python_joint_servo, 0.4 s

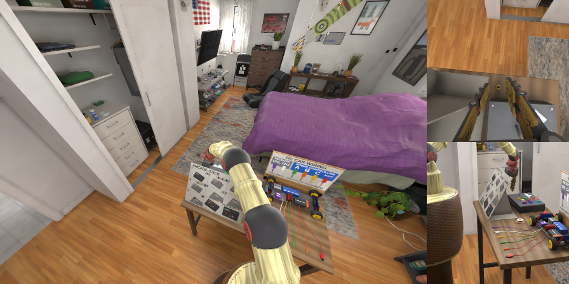R joints -15 54 20 58 28 41 99, 779 283 95, 9 33 -94, 97 -25 0, 41. Torso joints 261. Base. Camera 66 195 1021, 75 0 -66, 0 -100 0
arm.servo_j([-0.255, 0.936, 0.354, 1.014, 0.483, 0.709, 1.727])
arm.gripper.move(0.041)
torso.move(0.261)
base.move(0.000, 0.000, 0.000)

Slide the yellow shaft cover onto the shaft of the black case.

arm.servo_j([-0.255, 0.941, 0.357, 1.013, 0.485, 0.705, 1.723])
base.move(0.000, 0.000, -0.001)
